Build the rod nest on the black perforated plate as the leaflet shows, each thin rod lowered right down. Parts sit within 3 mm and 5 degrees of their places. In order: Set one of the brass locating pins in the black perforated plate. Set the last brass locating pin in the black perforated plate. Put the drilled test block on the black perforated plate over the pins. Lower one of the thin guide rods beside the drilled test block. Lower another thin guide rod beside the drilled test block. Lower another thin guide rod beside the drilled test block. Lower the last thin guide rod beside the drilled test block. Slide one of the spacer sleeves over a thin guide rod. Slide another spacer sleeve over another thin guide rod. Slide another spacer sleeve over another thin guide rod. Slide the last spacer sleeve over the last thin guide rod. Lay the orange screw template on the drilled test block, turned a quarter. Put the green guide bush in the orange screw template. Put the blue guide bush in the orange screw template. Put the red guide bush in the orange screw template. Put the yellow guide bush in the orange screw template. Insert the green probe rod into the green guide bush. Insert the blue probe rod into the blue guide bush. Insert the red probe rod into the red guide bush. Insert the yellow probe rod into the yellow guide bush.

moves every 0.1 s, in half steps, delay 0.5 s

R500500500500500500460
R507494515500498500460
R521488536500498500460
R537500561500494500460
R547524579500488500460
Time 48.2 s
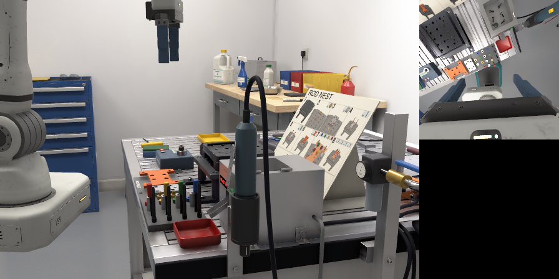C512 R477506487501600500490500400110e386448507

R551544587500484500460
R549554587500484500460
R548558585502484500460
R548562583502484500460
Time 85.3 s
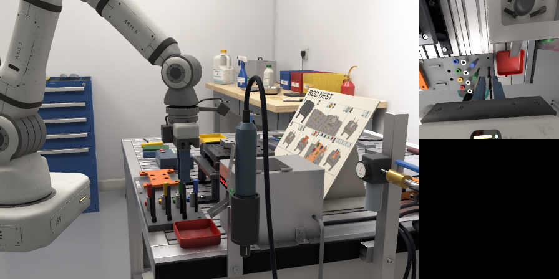C512 R484569477500600500524500403016e413454498

R500530500
R500520500
R500510500
hold
hold
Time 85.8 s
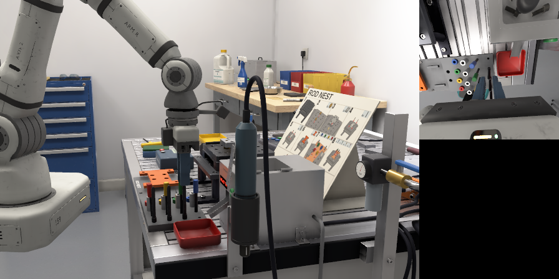C512 R484572477500600500524500403016e415454497

R500500500500500500484
hold
hold
hold
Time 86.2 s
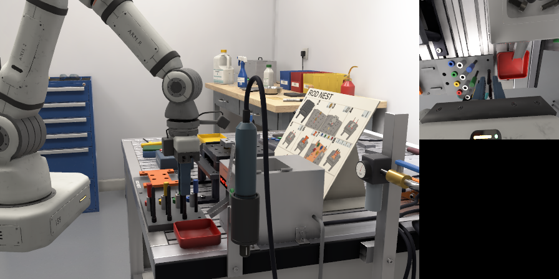C512 R484576477500600500524500403016e418455497

hold
hold
R500494500
R500472500
R500446502
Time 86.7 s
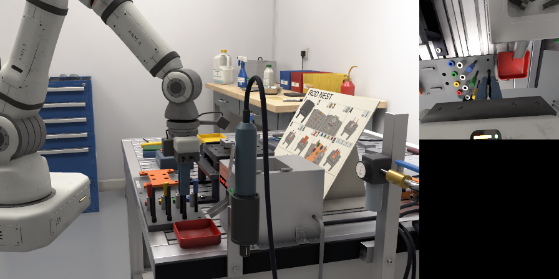C512 R484576477500600500524500403007e418455497

R506420509
R514406517
R528408533
R541418546
R552432558
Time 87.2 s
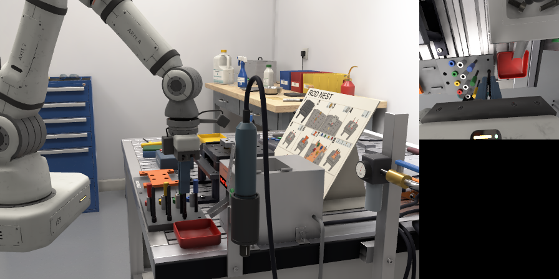C512 R484574477500600500524500403007e416455497

R558444567
R562456572
R564466573
R567474575
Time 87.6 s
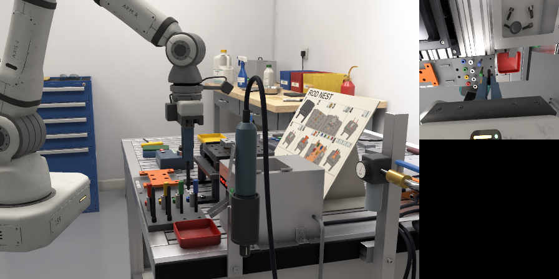C512 R487556480501600500524500403007e408452501

R569480576
R569486578
R570494580
R570502580
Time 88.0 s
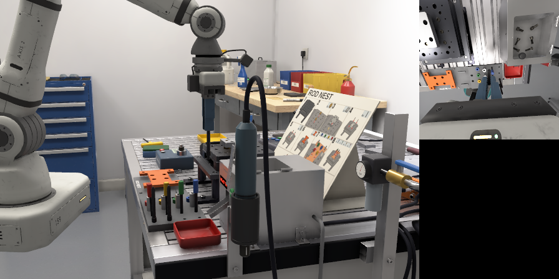C512 R499543494500600500524500403007e412453504

R569508578
R564520573
R558530567
R541536546
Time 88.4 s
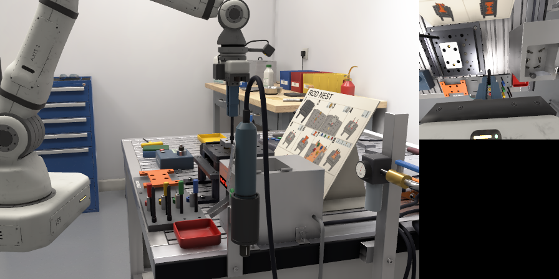C512 R512539509500600500524500403007e424457509

R522536526
R508520508
R501506504
hold
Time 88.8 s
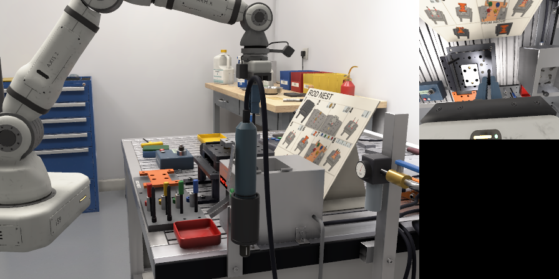C512 R528540527500600500524500403007e438466515

hold
R500504498
R500508498
R500510500
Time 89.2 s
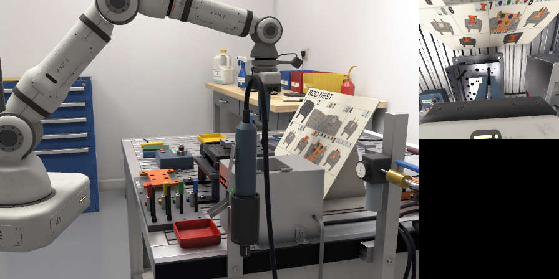C512 R535547534500600501524501403007e445472519

R500510500
R498512500
R498512500
R500516500
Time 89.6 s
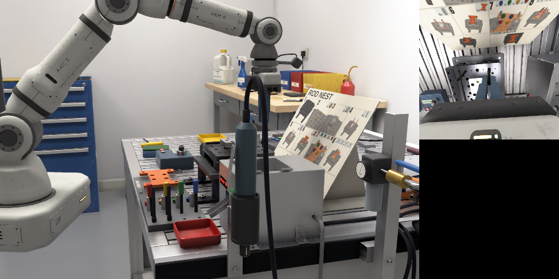C512 R535547534500600501524501403007e445471519

R500518500
R500516500
R500510500
hold
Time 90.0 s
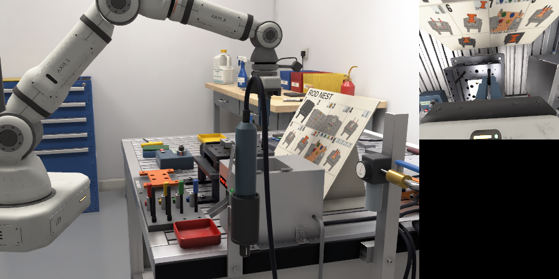C512 R535550534500600501524501403007e445472519

hold
R500502500500500500510
R500502500500500500509
hold
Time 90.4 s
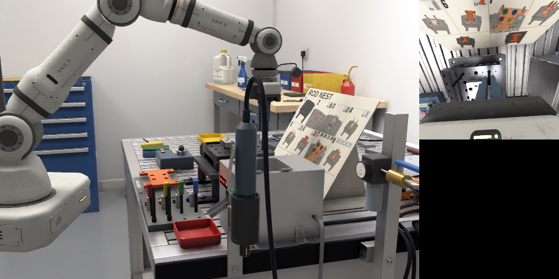C512 R535554534500600501524501403007e446472519

hold
R498482499
R498454499
R487432487
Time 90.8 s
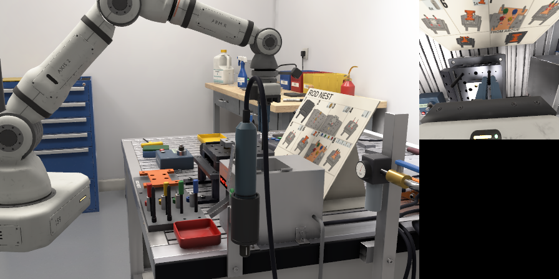C512 R534554534500600501524501403010e446472519

R468422468
R449434448
R433458433
R426486427
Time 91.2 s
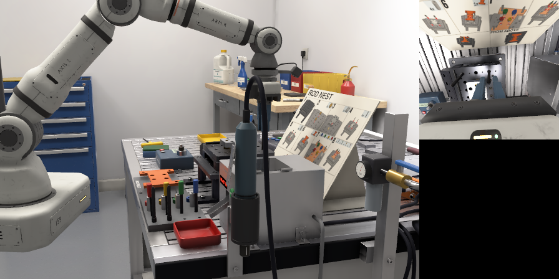C512 R534552534500600501524501403016e445472519

R425504423
R425516423
R425524425
R425530425
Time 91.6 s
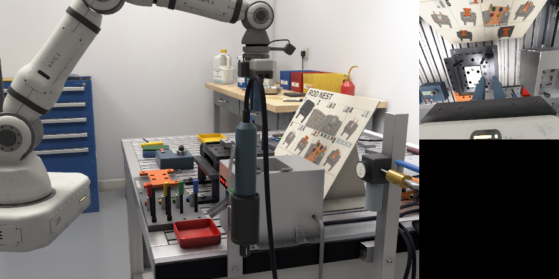C512 R527537526501600501524501403016e437465516

R428534426
R430540428
R430544430
R433548431
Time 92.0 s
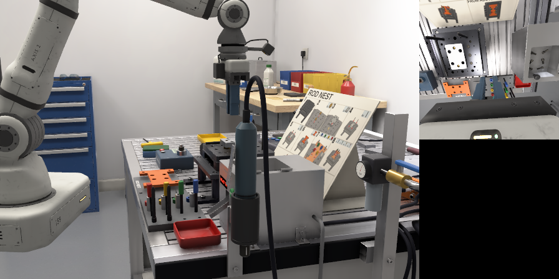C512 R512538512501600501524501403016e422457509

R433552433
R438558436
R443566441
R454562453
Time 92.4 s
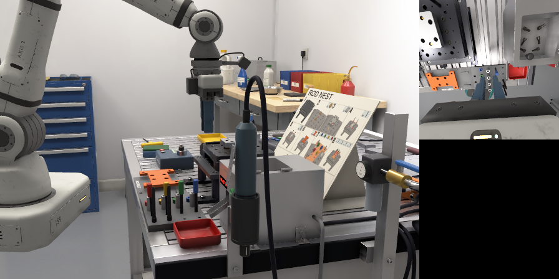C512 R495547494501600501524501403016e411452505

R471552472
R487536487
hold
R498502499
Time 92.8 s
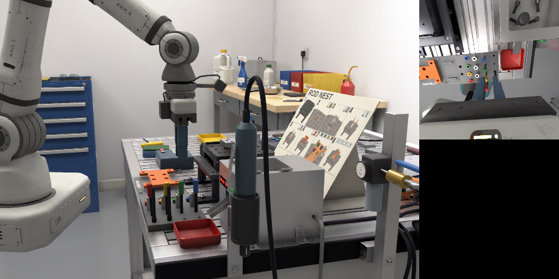C512 R481559480501600501524501403016e405451501

hold
R500500500
R502506500
R502518500
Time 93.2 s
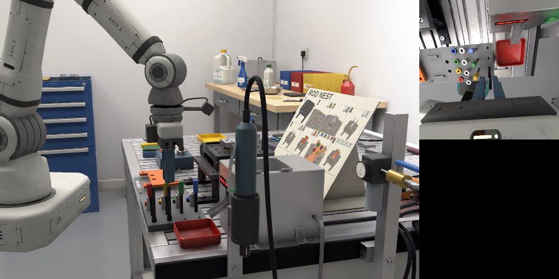C512 R476569475500600501524500403016e407452498

R500528500
R500532500
R500526500
R498516500
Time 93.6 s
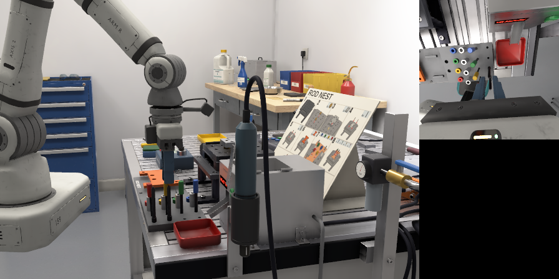C512 R475569475500600500524500403016e407452498

R498506500
R500502500
R500500500500500500484
hold
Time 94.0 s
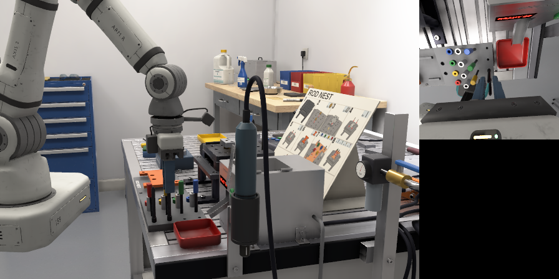C512 R476575475500600500524500403016e411453497

hold
hold
R500494500
R500470500
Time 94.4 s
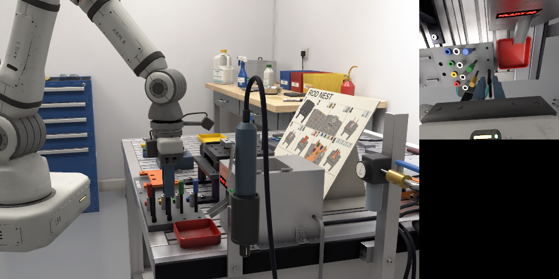C512 R475577475500600500524500403016e412453497

R501442504
R503416512
R507404523
R513404538
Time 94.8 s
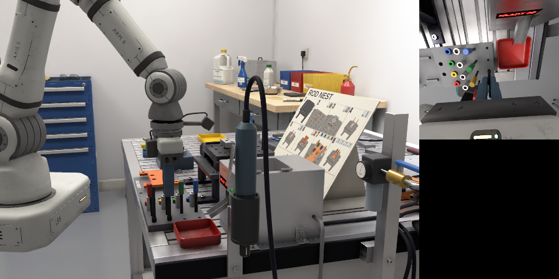C512 R475576475500600500524500403007e412453497

R518412553
R524424568
R529434580
R530448587
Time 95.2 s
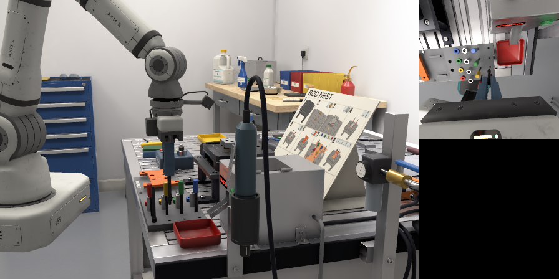C512 R476563476501600500524500403007e405451499

R534460593
R535472597
R536482601
R536492601
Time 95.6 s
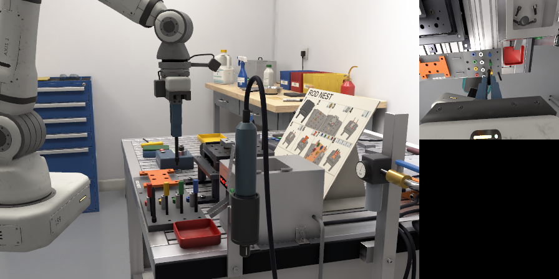C512 R480545489500600500524500403007e397449504

R535500601
R536510601
R536518601
R534530595
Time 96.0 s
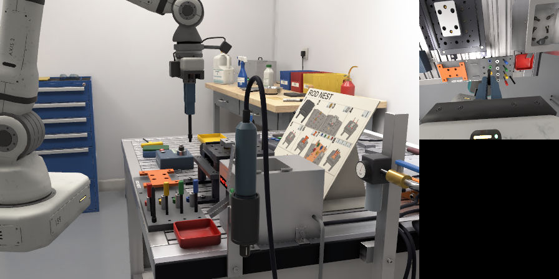C512 R486537506500600500524500403007e398449508

R530540584
R522544559
R513540532
R505524511
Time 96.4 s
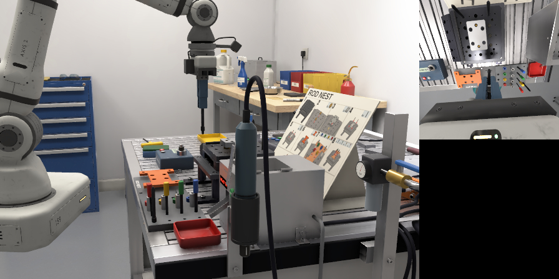C512 R495537531500600500524500403007e406451512

hold
hold
hold
R500504500
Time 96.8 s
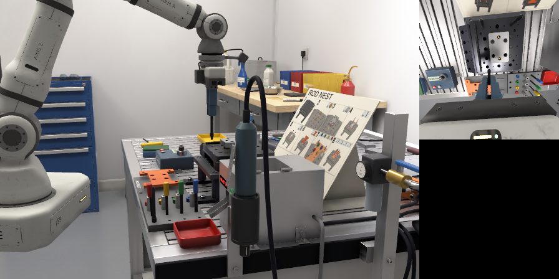C512 R500544545500600500524500403007e416455519

R500508500
R500510500
R500510500
R500512500
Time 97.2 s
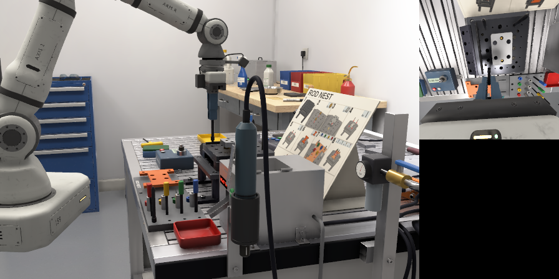C512 R500547547500600501524501403007e418456520

R500514500
R500516500
R500518500
R500516500
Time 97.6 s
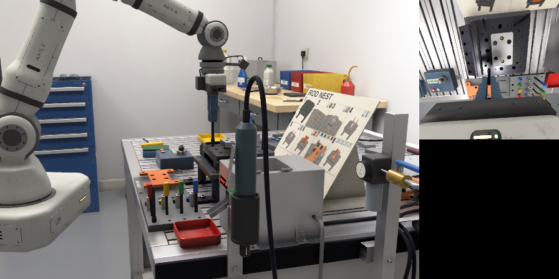C512 R501549547500600501524501403007e418456520

R500510500
R500504500
R500502500
hold
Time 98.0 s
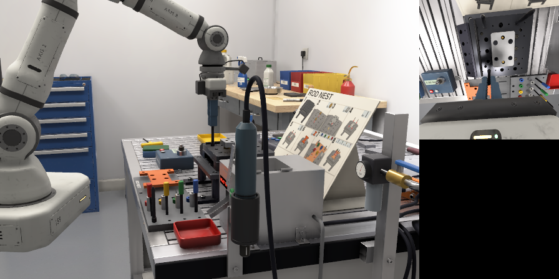C512 R500552547500600501524501403007e419456520

hold
R500502500500500500510
R500502500500500500509
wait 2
R500484498
R498456499
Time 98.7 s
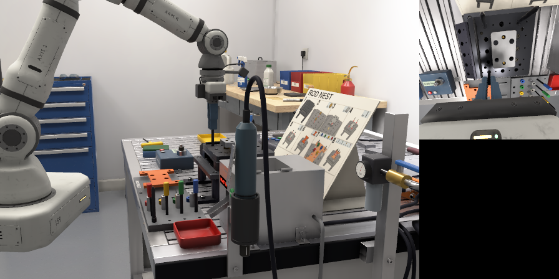C512 R500554547500600501524501403007e420457521

R493432485
R483422463
R471434437
R462458416
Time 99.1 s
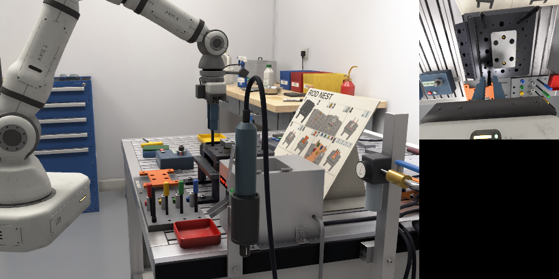C512 R500554547500600501524501403016e420457521

R458484407
R457502403
R457516403
R458526405
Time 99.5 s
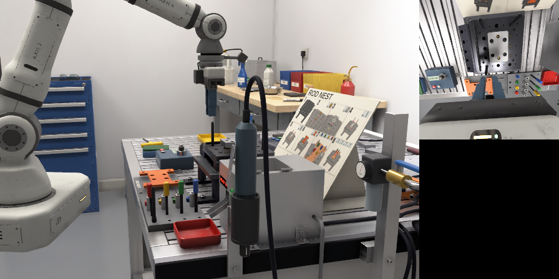C512 R499544544500600501524501403016e414454518

R458532407
R458536409
R459542411
R461546411
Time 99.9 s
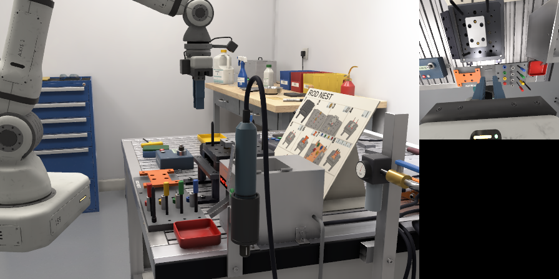C512 R490537524500600501524501403016e403450511

R461550412
R462556416
R466562422
R469566427
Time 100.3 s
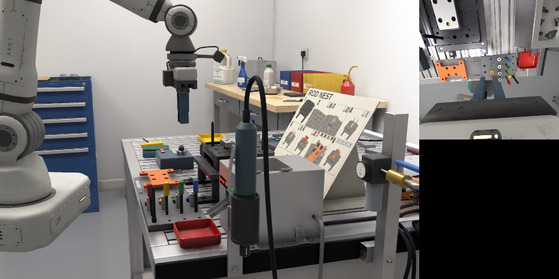C512 R482542506500600501524501403016e396449507

R476562442
R484554465
R493536485
R499516494
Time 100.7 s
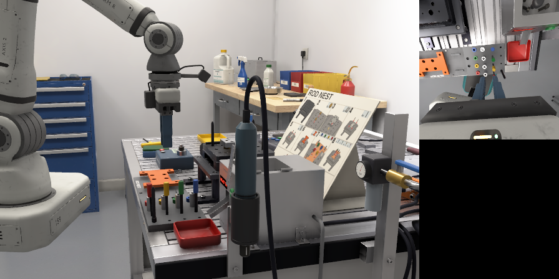C512 R474552488500600501524501403016e395449504

hold
hold
hold
R500512500
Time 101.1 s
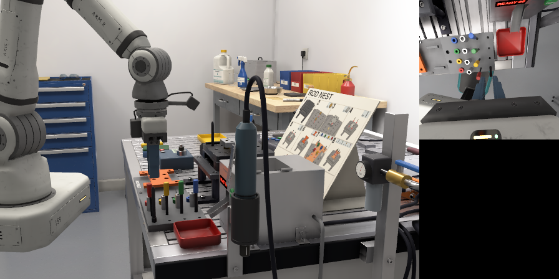C512 R468566474500600501524501403016e400450500

R500526500
R500532500
R500528500
R500520500
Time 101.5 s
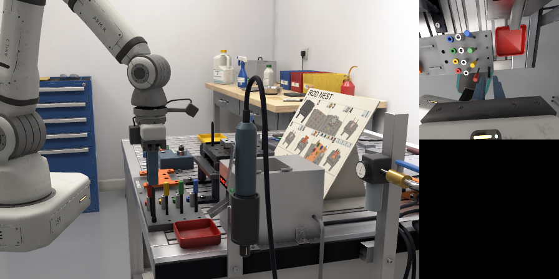C512 R467569473500600500524500403016e402450499

R500512500
hold
hold
R500500500500500500484
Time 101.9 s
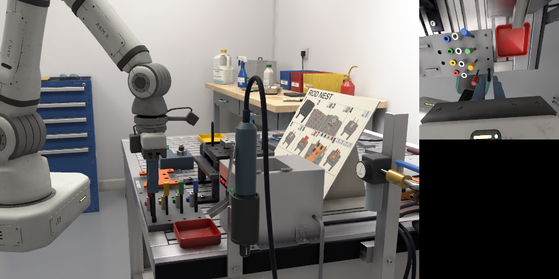C512 R467574473500600500524500403016e405451498

hold
hold
hold
hold
hold
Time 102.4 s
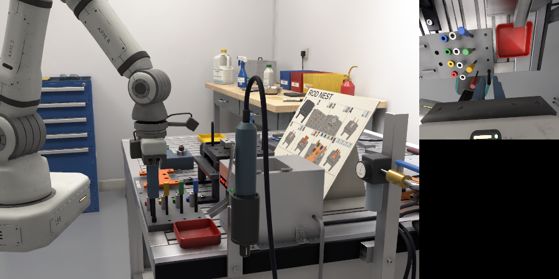C512 R467576473500600500524500403016e407452497

R500494500
R500470500
R500442502
R504418509
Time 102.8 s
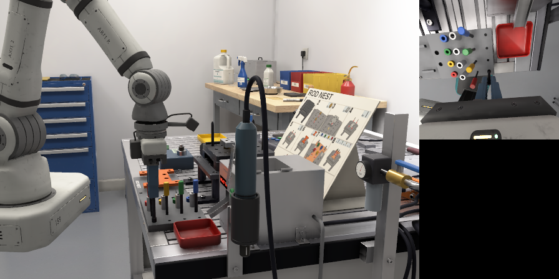C512 R467577473500600500524500403007e407452497

R512404518
R524404533
R534414550
R545430563
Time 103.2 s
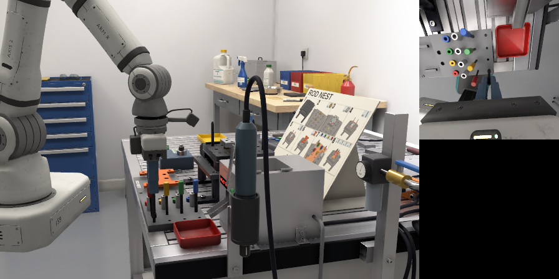C512 R467572473500600500524500403007e405451498

R552442572
R555456580
R559466585
R561476587
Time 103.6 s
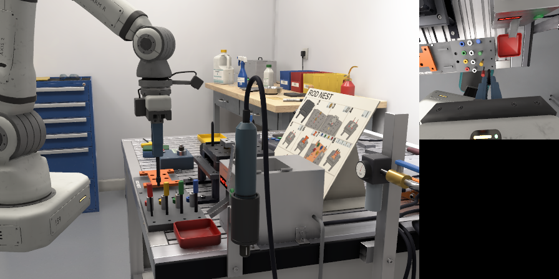C512 R470555477500600500524500403007e395449503

R561486587
R561496588
R561504588
R561518585
